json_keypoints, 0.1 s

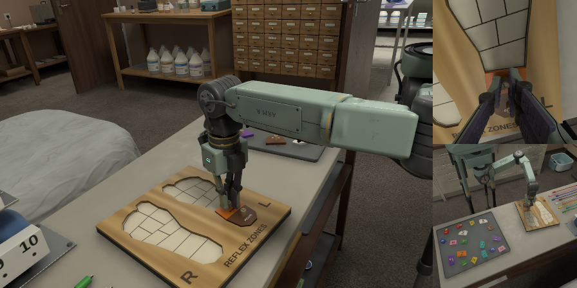R 585 264 46, 0 0 -100, -44 -90 0, 10. Base. Camera 313 778 503, 43 -77 -47, -89 -46 -7
{"arm": {"points": [584.9, 263.6, 165.9, 591.6, 277.1, 45.9, 578.5, 250.6, 45.8]}, "base": [0.0, 0.0, 0.000]}

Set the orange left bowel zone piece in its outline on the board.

{"arm": {"points": [585.0, 263.5, 165.6, 595.0, 284.0, 45.6, 575.0, 243.7, 45.5]}, "base": [-0.1, -0.1, 0.000]}
